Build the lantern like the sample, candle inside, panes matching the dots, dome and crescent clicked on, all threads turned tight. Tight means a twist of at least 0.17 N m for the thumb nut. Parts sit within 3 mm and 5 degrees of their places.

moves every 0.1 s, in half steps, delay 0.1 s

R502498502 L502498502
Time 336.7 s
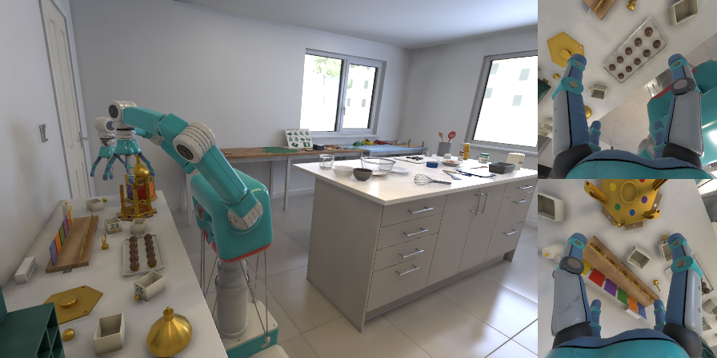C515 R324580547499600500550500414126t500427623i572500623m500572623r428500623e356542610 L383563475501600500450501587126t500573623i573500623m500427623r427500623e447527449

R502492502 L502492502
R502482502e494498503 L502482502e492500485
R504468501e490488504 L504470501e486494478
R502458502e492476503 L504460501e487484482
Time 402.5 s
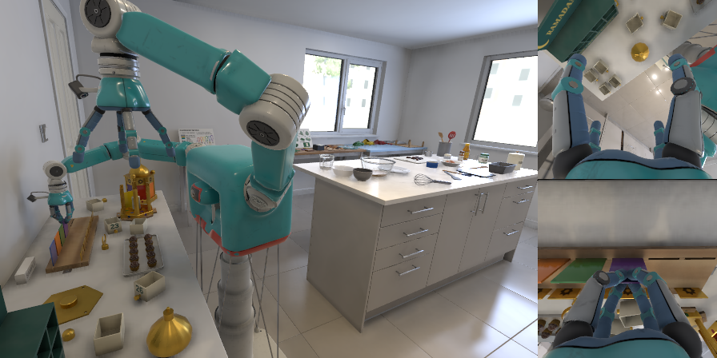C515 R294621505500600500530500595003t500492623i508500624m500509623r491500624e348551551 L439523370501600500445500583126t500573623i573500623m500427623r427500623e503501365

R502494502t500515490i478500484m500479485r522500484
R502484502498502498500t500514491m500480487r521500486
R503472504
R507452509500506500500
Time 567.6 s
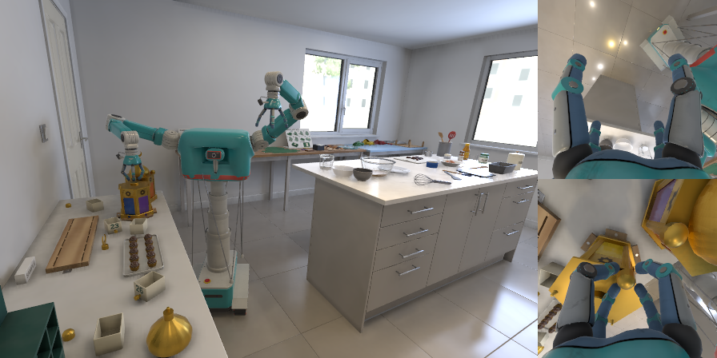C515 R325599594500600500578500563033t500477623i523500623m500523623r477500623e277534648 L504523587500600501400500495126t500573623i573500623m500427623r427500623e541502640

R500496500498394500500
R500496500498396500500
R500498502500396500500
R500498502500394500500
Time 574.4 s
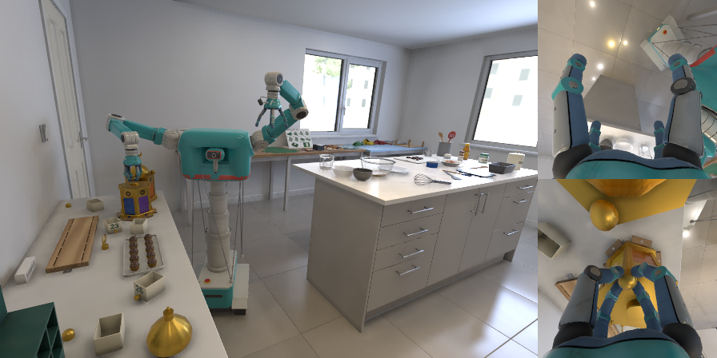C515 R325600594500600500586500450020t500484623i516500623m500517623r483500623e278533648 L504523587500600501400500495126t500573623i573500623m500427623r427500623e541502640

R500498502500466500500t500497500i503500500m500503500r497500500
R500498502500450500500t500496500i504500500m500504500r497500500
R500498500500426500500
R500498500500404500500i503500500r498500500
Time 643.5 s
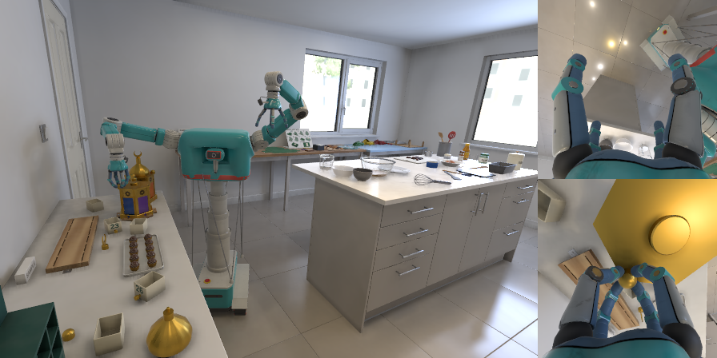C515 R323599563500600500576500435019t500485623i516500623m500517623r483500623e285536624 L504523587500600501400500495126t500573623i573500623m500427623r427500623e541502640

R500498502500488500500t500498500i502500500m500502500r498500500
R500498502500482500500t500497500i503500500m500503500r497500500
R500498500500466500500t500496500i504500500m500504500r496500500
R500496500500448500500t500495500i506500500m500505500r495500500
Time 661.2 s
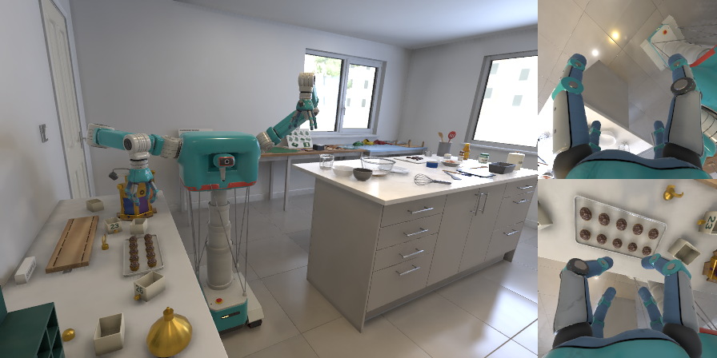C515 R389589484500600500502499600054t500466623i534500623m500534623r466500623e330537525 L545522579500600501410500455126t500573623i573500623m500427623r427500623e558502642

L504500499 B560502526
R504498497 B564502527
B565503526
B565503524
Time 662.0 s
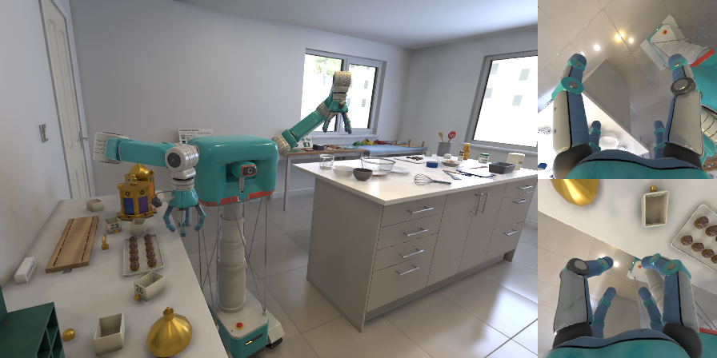C515 R448590431500600501481499598054t500466623i534500623m500534623r466500623e381537459 L581523556499600501422500438126t500573623i573500623m500427623r427500623e580502621

B539506501
L495496507 B530506495
B520507488
B510507484
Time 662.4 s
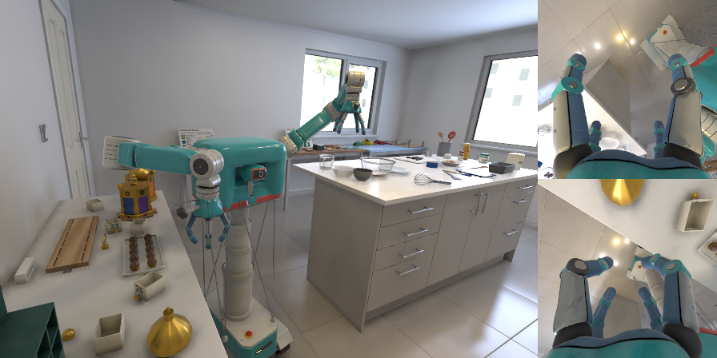C515 R463589420500600501477499597054t500466623i534500623m500534623r466500623e394537446 L590523552499600501425500434126t500573623i573500623m500427623r427500623e585502617

hold
hold
hold
hold
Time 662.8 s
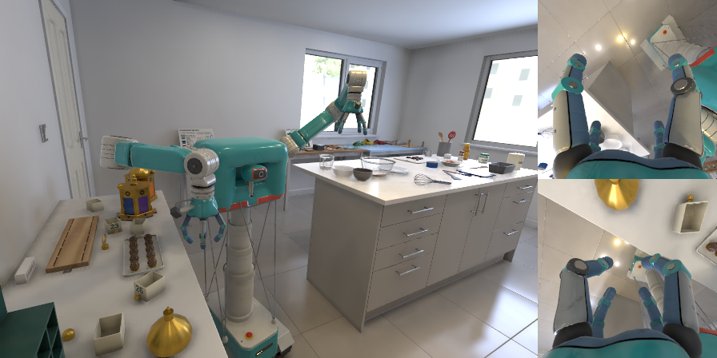C515 R459589420500600501480499598054t500466623i534500623m500534623r466500623e392537447 L590523548499600501423500436126t500573623i573500623m500427623r427500623e588502612

hold
hold
hold
hold
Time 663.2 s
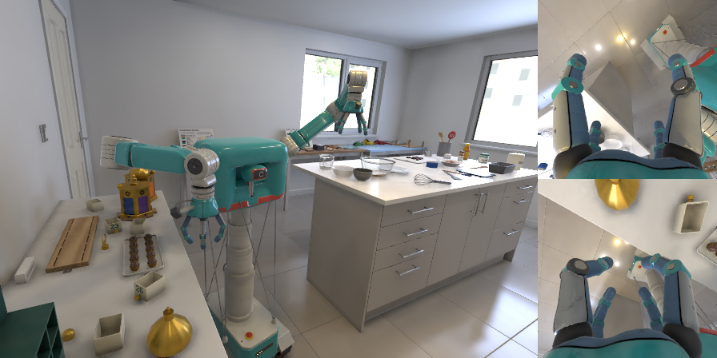C515 R459589420500600501480499598054t500466623i534500623m500534623r466500623e392537447 L590523548499600501423500436126t500573623i573500623m500427623r427500623e588502612

hold
R487498496500496500500 B500500500
R472498490500492500500
R451498483500486500500
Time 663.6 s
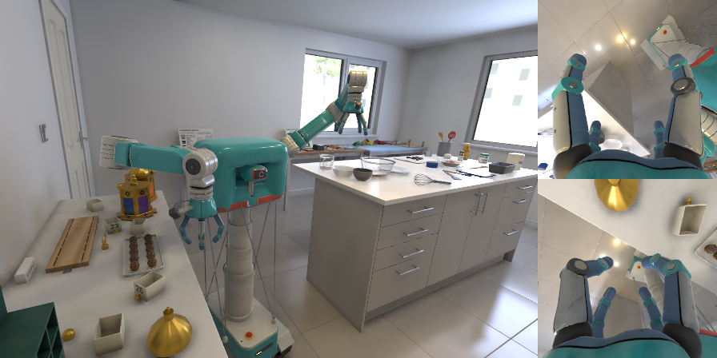C515 R456589419500600501477499597054t500466623i534500623m500534623r466500623e390537448 L590523548499600501423500436126t500573623i573500623m500427623r427500623e588502612

R433500474500476500500
R422500468500468500500
R414500467500464500500
R412500467500464500500
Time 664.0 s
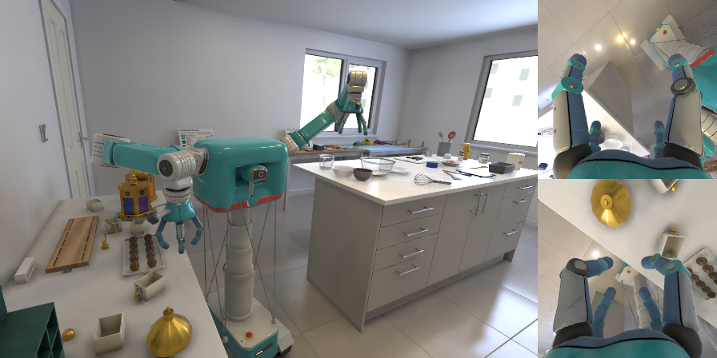C515 R440590412500600501456499590054t500466623i534500623m500534623r466500623e381536453 L590523548499600501423500436126t500573623i573500623m500427623r427500623e588502612

R414500465500462500500
R414500465500462500500
R414500465500462500500
R414500465500460500500
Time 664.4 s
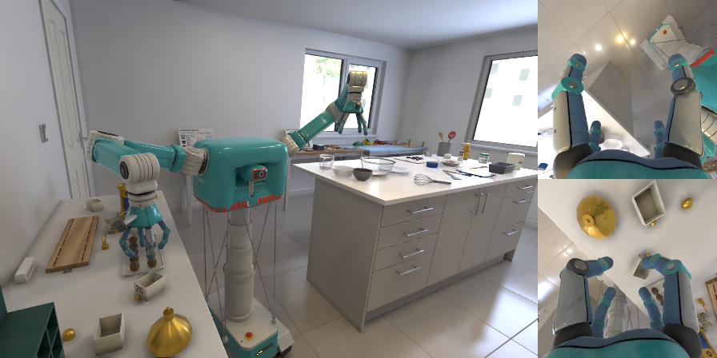C515 R421591404500600501432499574054t500466623i534500623m500534623r466500623e374535458 L590523548499600501423500436126t500573623i573500623m500427623r427500623e588502612

R414500465500460500500
R414502467500462500500
R414502467500462500500
R414502465498462498500
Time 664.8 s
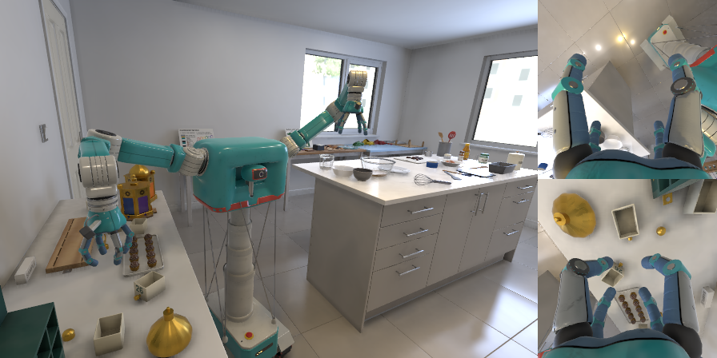C515 R402591396500600501414499551054t500466623i534500623m500534623r466500623e371535461 L590523548499600501423500436126t500573623i573500623m500427623r427500623e588502612

R416508467498462498500
R422526470500460500500
R435548474500460502500
R457568482500462500500
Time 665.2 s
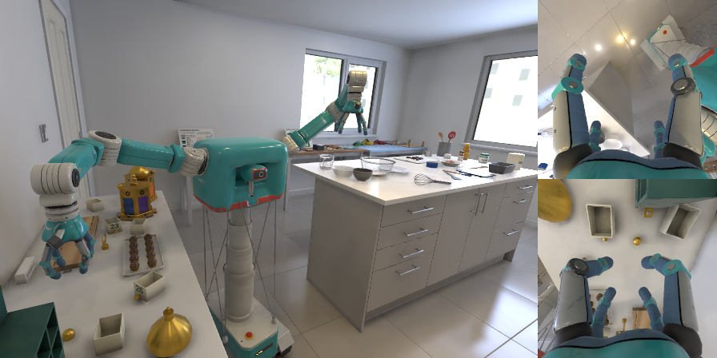C515 R385598389500600500403500524054t500466623i534500623m500534623r466500623e371538459 L590523548499600501423500436126t500573623i573500623m500427623r427500623e588502612

R476582492500462500500
R490590498498460500500
R496590501500462500500e510526486
R500584502500466500500e514524484
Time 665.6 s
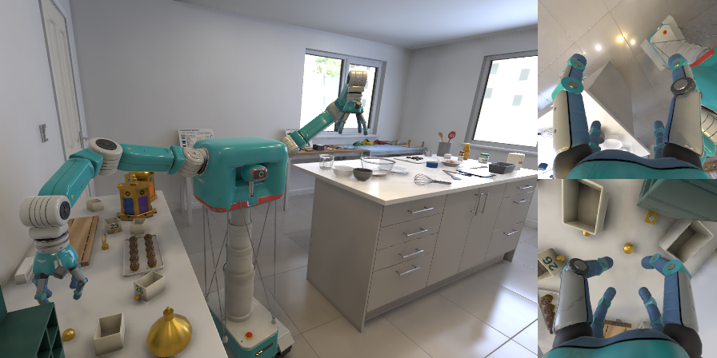C515 R382618388500600501400500495054t500466623i534500623m500534623r466500623e373544456 L590523548499600501423500436126t500573623i573500623m500427623r427500623e588502612

R502572500498472500500
R500552502500482500500
R498532502500492498500
R498514500500496498500
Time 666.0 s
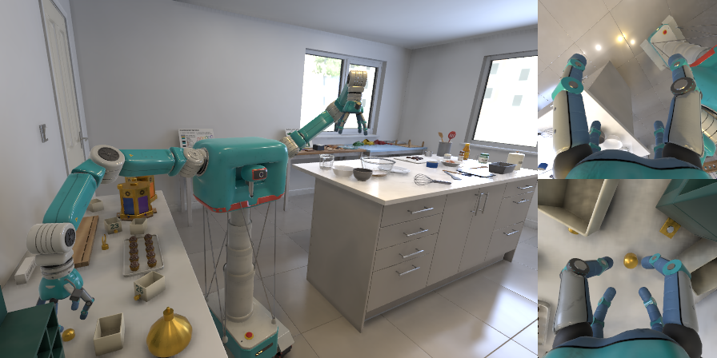C515 R382630387500600500402500481054t500466623i534500623m500534623r466500623e375548454 L590523548499600501423500436126t500573623i573500623m500427623r427500623e588502612

R500504502500498500500
R500500502
hold
hold
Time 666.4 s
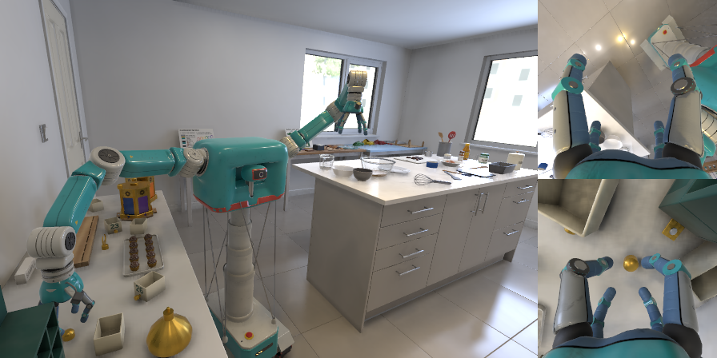C515 R382631387500600500402500480054t500466623i534500623m500534623r466500623e375549454 L590523548499600501423500436126t500573623i573500623m500427623r427500623e588502612

hold
hold
hold
hold
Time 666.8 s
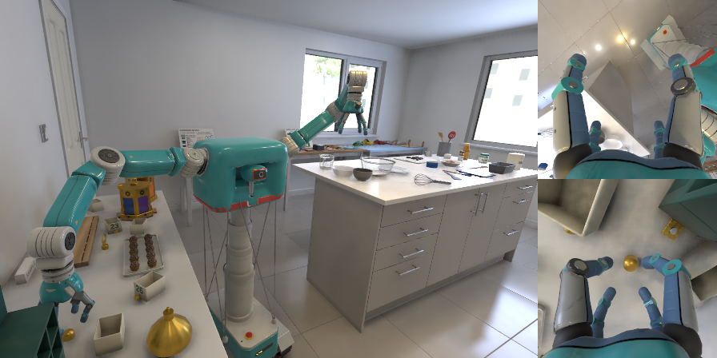C515 R382631387500600500402500480054t500466623i534500623m500534623r466500623e375549454 L590523548499600501423500436126t500573623i573500623m500427623r427500623e588502612

hold
hold
R500498500
hold
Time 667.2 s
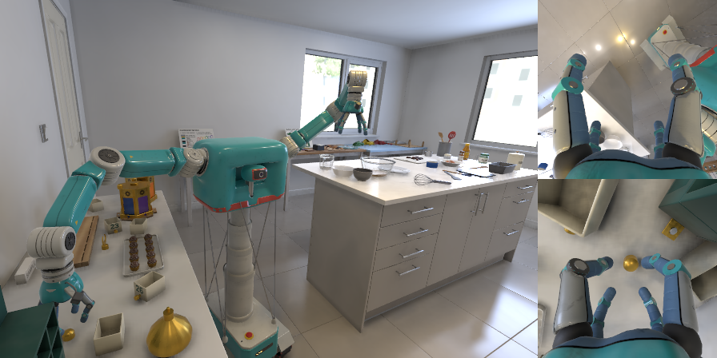C515 R382631387500600500402500480054t500466623i534500623m500534623r466500623e375549454 L590523548499600501423500436126t500573623i573500623m500427623r427500623e588502612

hold
hold
R502504498t500504500i495500500m500495500r505500500
R503512493
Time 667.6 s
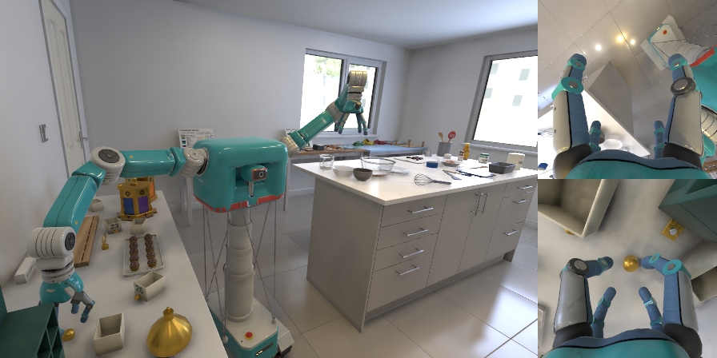C515 R383632387500600500402500480053t500467623i533500623m500533623r467500623e376550453 L590523548499600501423500436126t500573623i573500623m500427623r427500623e588502612

R503522491t500504500i495500500
R501530494t500504500i495500500m500495500r505500500
R499526496t500504500i495500500m500495500r505500500
R500518500t500504500i495500500
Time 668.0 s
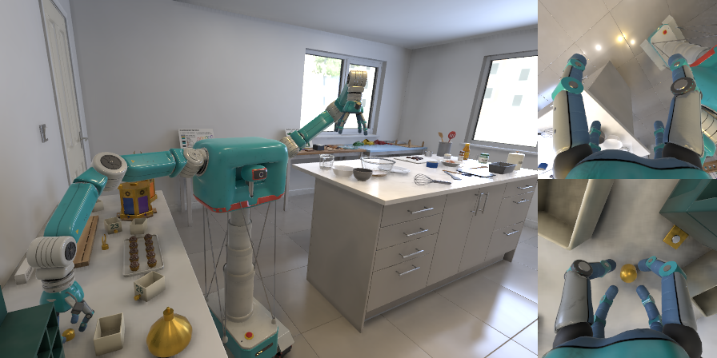C515 R383637386500600500402500480043t500471623i528500623m500528623r472500623e378553452 L590523548499600501423500436126t500573623i573500623m500427623r427500623e588502612

R498508500t500504500i495500500m500495500r505500500
Rt500504501i495500500m500495500r505500500
Rt500504501i495500500m500495500r505500500
R500498502t500504500i494500500m500495500r505500500
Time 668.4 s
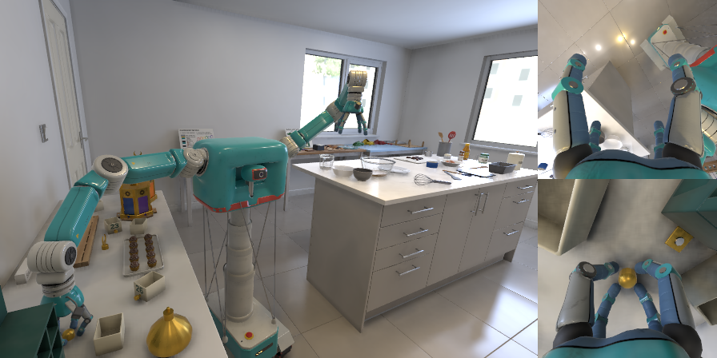C515 R383639385500600500402500480031t500477623i521500623m500522623r478500623e379555451 L590523548499600501423500436126t500573623i573500623m500427623r427500623e588502612

Rt500506500i494500500m500495500r505500500
Rt500506500i494500500m500495500r505500500
Rt500505500i494500500m500495500r505500500
Rt500506500i499500500m500500499r501500500
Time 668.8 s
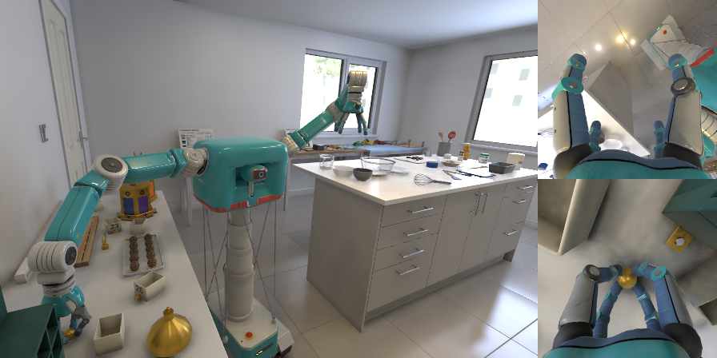C515 R383639386500600500402500480022t500482624i517500624m500518624r482500624e378555451 L590523548499600501423500436126t500573623i573500623m500427623r427500623e588502612

Rt500503498i494500497m500495497r505500497
R500498500t500506496i488500494m500489495r511500495
Rt500509495i484500492m500484493r515500493
R500494500i485500492m500486493
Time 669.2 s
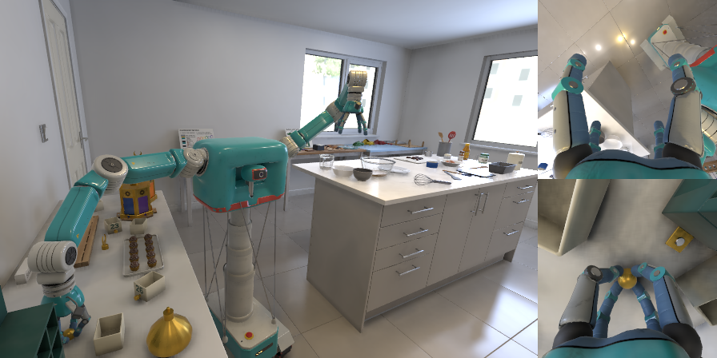C515 R383639385500600500402500480020t500484623i516500624m500517623r483500623e378555451 L590523548499600501423500436126t500573623i573500623m500427623r427500623e588502612

R500484502m500487494
R498470502
R498450500
R500430500
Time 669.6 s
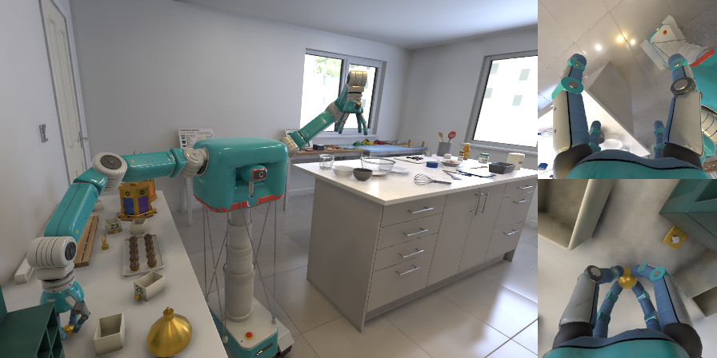C515 R383633385500600500402500480019t500484623i516500623m500517623r483500623e377551452 L590523548499600501423500436126t500573623i573500623m500427623r427500623e588502612

R502412502
R500400500
R498394500
R500394502
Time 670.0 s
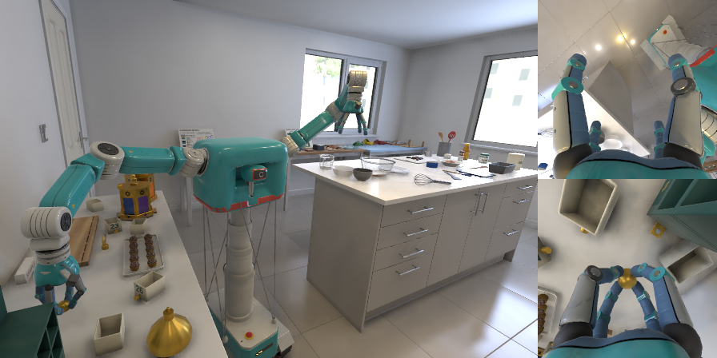C515 R383612385500600500402500480019t500484623i516500623m500517623r483500623e374543456 L590523548499600501423500436126t500573623i573500623m500427623r427500623e588502612

R502394502
R507394505
R523402515
R539412528
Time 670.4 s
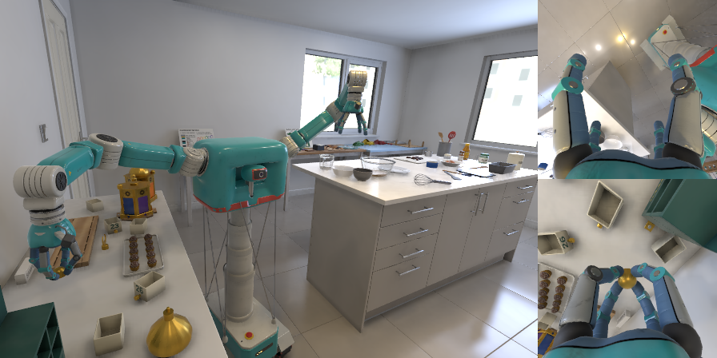C515 R386590387500600500402500480019t500484623i516500623m500517623r483500623e373537459 L590523548499600501423500436126t500573623i573500623m500427623r427500623e588502612

R559432541
R572452549
R581466554
R584472558
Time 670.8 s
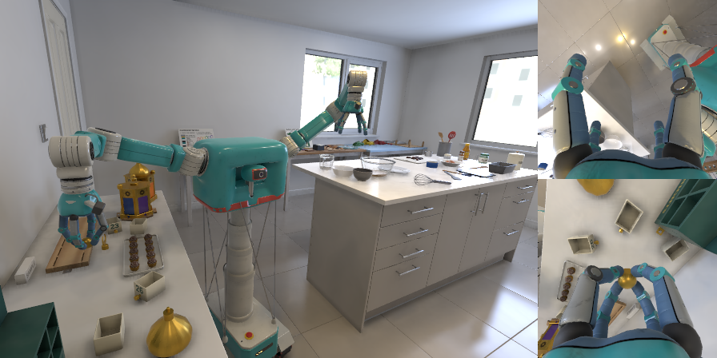C515 R401579397500600500402500480019t500484623i516500623m500517623r483500623e370533463 L590523548499600501423500436126t500573623i573500623m500427623r427500623e588502612

R584474558
R584472558
R584474556
R581474554
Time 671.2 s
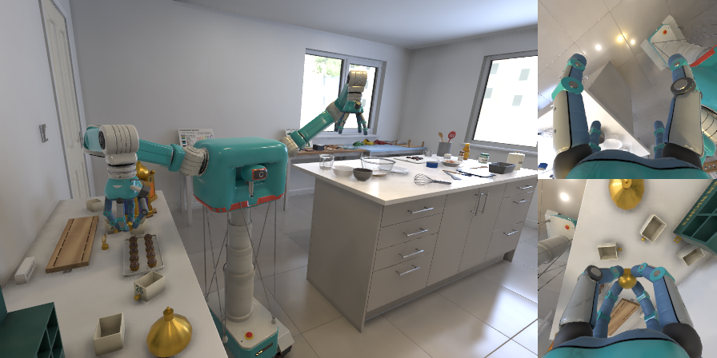C515 R417574409500600500402500480019t500484623i516500623m500517623r483500623e370532463 L590523548499600501423500436126t500573623i573500623m500427623r427500623e588502612

R572476549
R559480541e518492487
R541484530
R527488520
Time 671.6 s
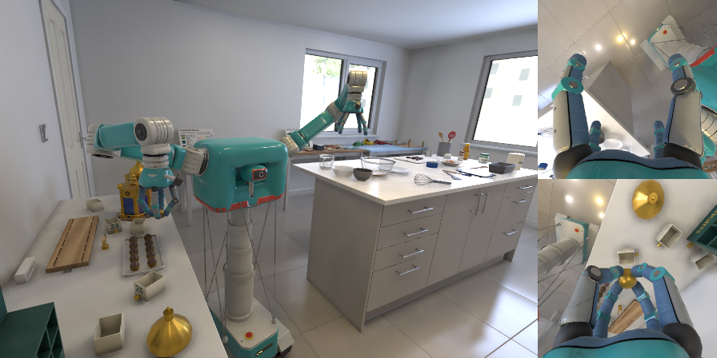C515 R433569419500600500402500480019t500484623i516500623m500517623r483500623e374531460 L590523548499600501423500436126t500573623i573500623m500427623r427500623e588502612

R512494510
hold
Ri486501493r514501493
hold
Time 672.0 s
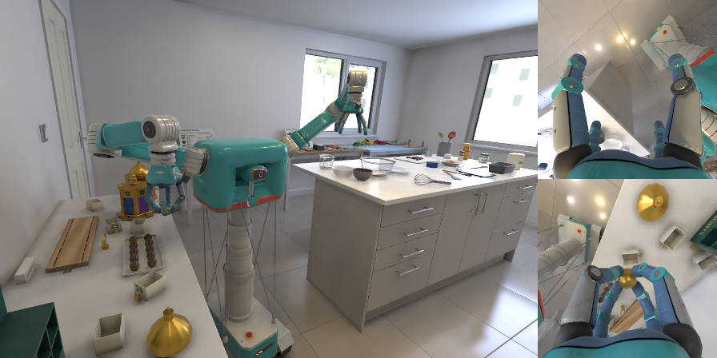C515 R434569420500600500402500480019t500484623i516500623m500517623r483500623e375531459 L590523548499600501423500436126t500573623i573500623m500427623r427500623e588502612

hold
Ri486501493r514501493 B505500496
Ri486501493r514501493 B513500488
Ri486501493r514501493 B522499477
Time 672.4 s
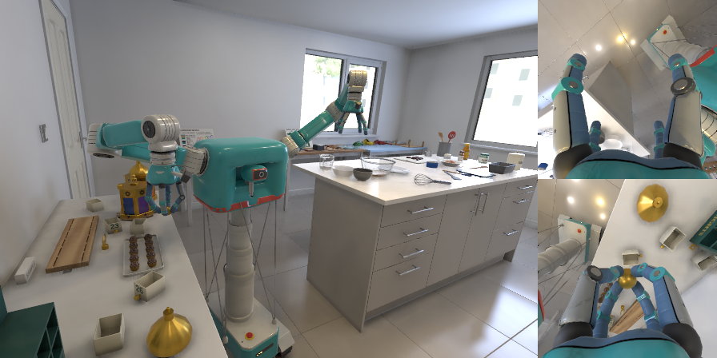C515 R435568419500600500402500480019t500484623i516500623m500517623r483500623e376531458 L591522546500600501422500437126t500573623i573500623m500427623r427500623e590502609

Ri486501493r514501493 L503500493 B530499466
Ri486501493r514501493 B538498458
R498498500i486501493r514501493 L500498498 B546497453
Ri486501493m499487494r514501493 B553496450
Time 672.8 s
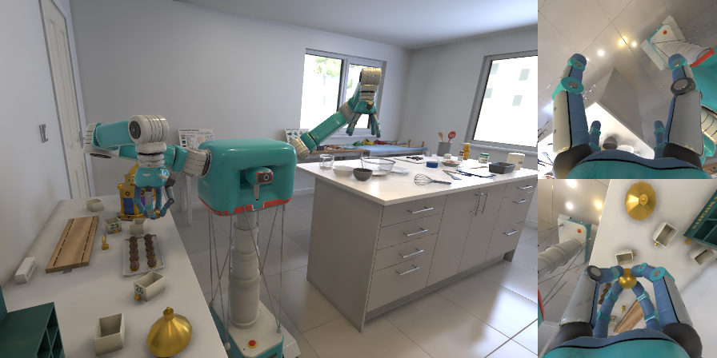C515 R427568411500600500400500492019t500484623i516500623m500517623r483500623e373531457 L597522518500600501415500447126t500573623i573500623m500427623r427500623e604502581

Ri486502493m499487494r514502493 B559495447
Ri486502493m499487494r514502493 B563494444
Ri486502493m499487494r514502493 B566493445
Ri486502493m499487494r514502493 B568492448
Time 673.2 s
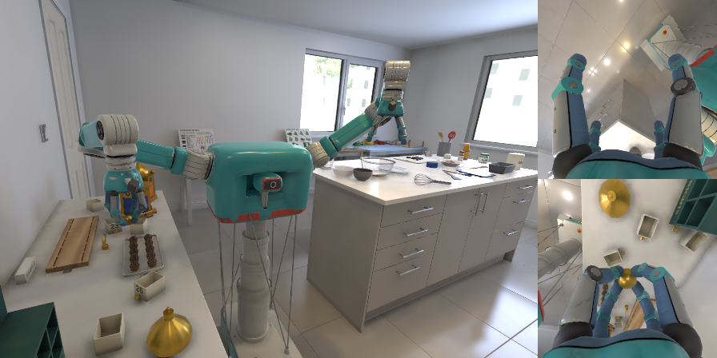C515 R413568400500600500401500512019t500484623i516500623m500517623r483500623e370531456 L602523471500600501407500464126t500573623i573500623m500427623r427500623e620502532

Ri486502493m499487494r514502493 B568491451
Ri486502493m499487494r514502493 B568490454
Ri486502493m499487494r514502493 B566489458
Ri486502493m499487494r514502493 B562488462
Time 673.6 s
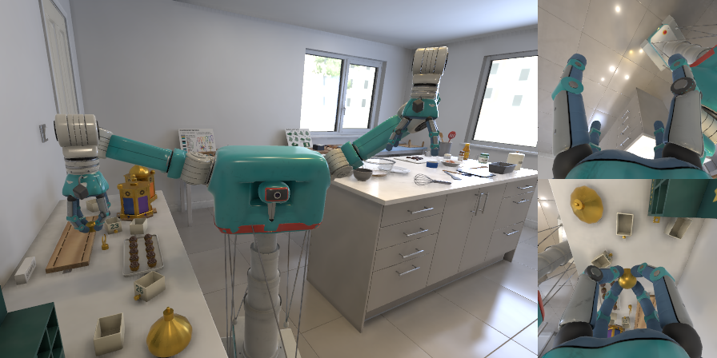C515 R400569392500600500405500530019t500484623i516500623m500517623r483500623e367531455 L598523427500600501402500482126t500573623i573500623m500427623r427500623e627502490

Ri486502493m499487494r514502493 B558488467
Ri486502493m499487494r514502493 B553486473
Ri486502493m499487494r514502493 B548486479
R500498500i486502493m499487494r514502493 B541485486
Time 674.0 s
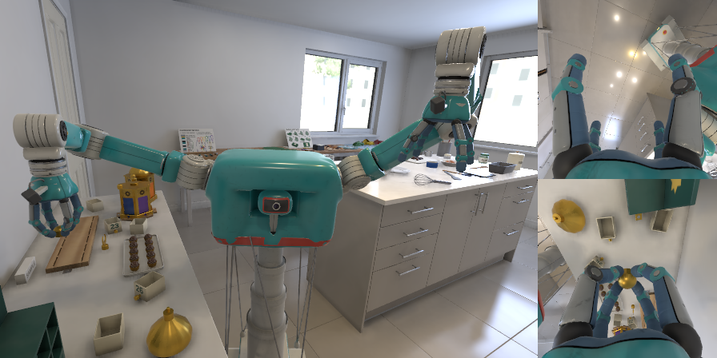C515 R386569385500600500411500546019t500484623i516500623m500517623r483500623e365531453 L588523385500600501400500500126t500573623i573500623m500427623r427500623e627502436

Ri486502493m499487494r514502493 L501498504 B533484494
Ri486502493m499487494r514502493 B525483502
Ri486502493m499487494r514502493 B517483510
Ri486502493m499487494r514502493
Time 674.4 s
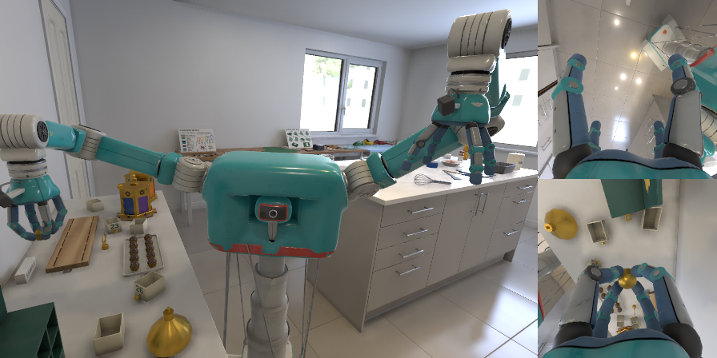C515 R381569382500600500414500552019t500484623i516500623m500517623r483500623e364531451 L582523370500600501400500506126t500573623i573500623m500427623r427500623e624502419

Ri486502493m499487494r514502493 L501496506
Ri486502493m499487494r514502493
Ri486502493m499487494r514502493
Ri486502493m499487494r514502493
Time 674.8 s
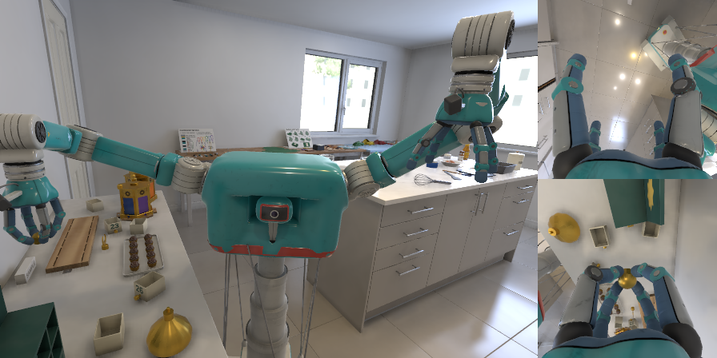C515 R384569378500600500413500549019t500484623i516500623m500517623r483500623e365531446 L585523373500600501400500502126t500573623i573500623m500427623r427500623e626502422

Ri486502493m499487494r514502493
R502496502i486502493m499487494r514502493
Ri486502493m499487494r514502493
Ri486502493m499487494r514502493
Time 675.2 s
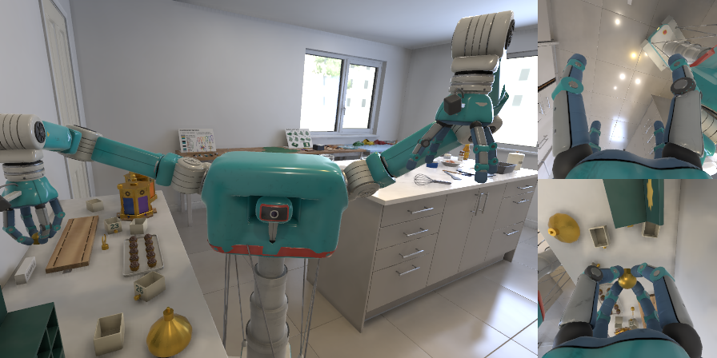C515 R384569378500600500413500549019t500484623i516500623m500517623r483500623e365531446 L585523373500600501400500502126t500573623i573500623m500427623r427500623e626502422

Ri486502493m499487494r514502493
Ri486502493m499487494r514502493 B500500498
Ri486502493m499487494r514502493 B498500492
Ri486502493m499487494r514502493 B497500480
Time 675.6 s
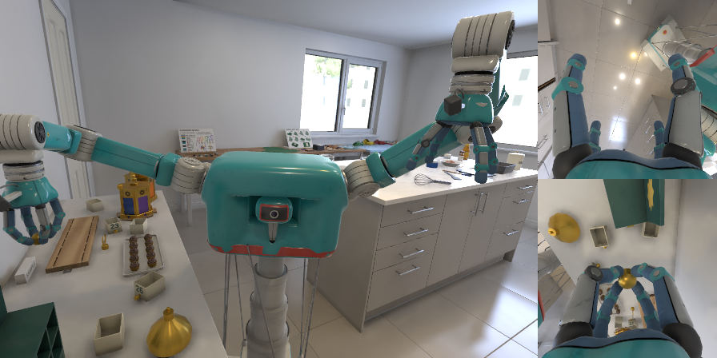C515 R384569378500600500413500549019t500484623i516500623m500517623r483500623e365531446 L585523373500600501400500502126t500573623i573500623m500427623r427500623e626502423

R499496506i486502493m499487494r514502493 B495500465
Ri486502493m499487494r514502493 L498498500 B492500452
R498498502i486502493m499487494r514502493 B489499443
Ri486502493m499487494r514502493 B486498434
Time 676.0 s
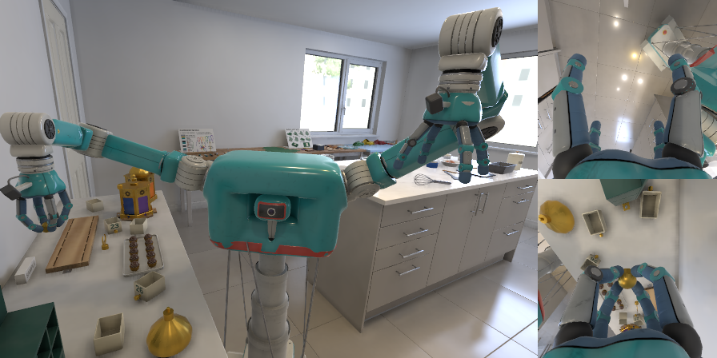C515 R376569396500600500418500558019t500484623i516500623m500517623r483500623e364531466 L576523369500600501401500513126t500573623i573500623m500427623r427500623e621502414

R498498502i486502493m499487494r514502493 B484497424
Ri486502493m499487494r514502493 L498496502 B483496414
Ri486502493m499487494r514502493 B482494406
R500498500i486502493m499487494r514502493 L498498498 B482493400
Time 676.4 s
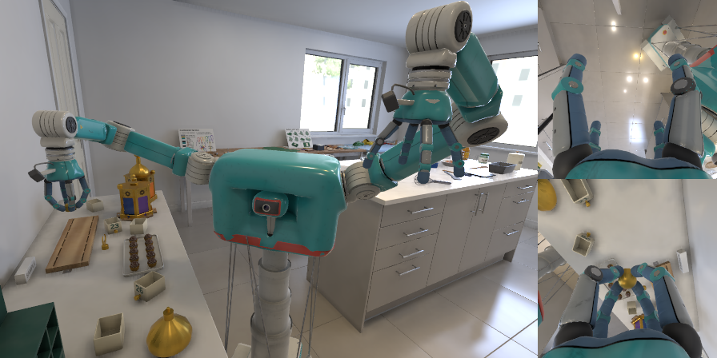C515 R368569429500600500430500571019t500484623i516500623m500517623r483500623e369531499 L559523366500600501405500531126t500573623i573500623m500427623r427500623e612502402

R500496502500502500500i486502493m499487494r514502493 B482492396
Ri486502493m499487494r514502493 B482490397
Ri486502493m499487494r514502493 B482489401
Ri486502493m499487494r514502493 B484487405
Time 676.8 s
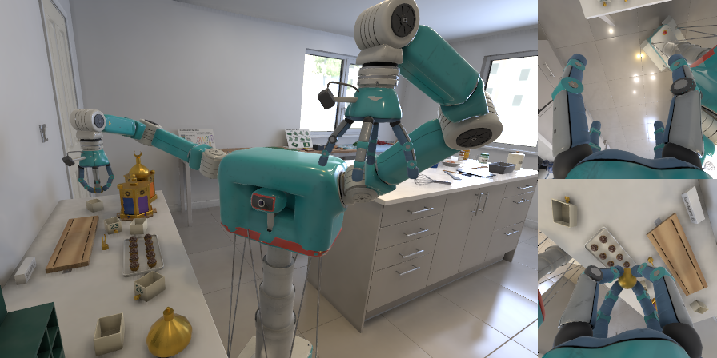C515 R365569468500600500448500586019t500484623i516500623m500517623r483500623e382531536 L537523364501600501414500551126t500573623i573500623m500427623r427500623e597502388

Ri486502493m499487494r514502493 B485485411
Ri486503493m499487494r514502493 B487483423
R502498498i486503493m499487494r514503493 B488482433
Ri486503493m499487494r514503493 L502498500 B490480447
